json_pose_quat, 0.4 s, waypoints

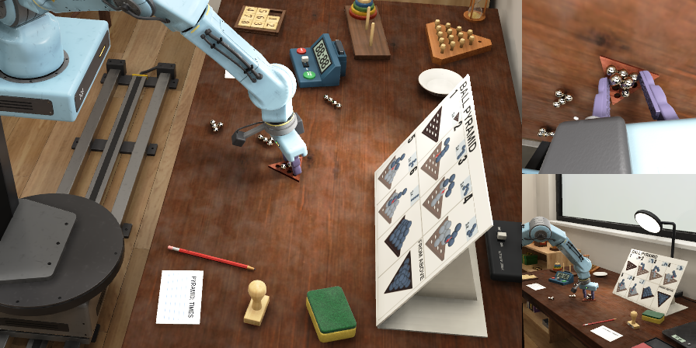R 663 -161 19, 19 11 -98, 50 -87 0, 39. Base. Camera 756 -1599 1179, -8 76 -64, 99 12 2
{"arm": {"position": [0.663, -0.161, 0.019], "rotation": [0.028, -0.961, -0.255, -0.107], "gripper": 0.039}, "base": [0.000, 0.000, 0.000]}

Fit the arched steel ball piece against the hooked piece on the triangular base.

{"arm": {"position": [0.662, -0.160, 0.021], "rotation": [0.029, -0.961, -0.254, -0.107], "gripper": 0.053}}
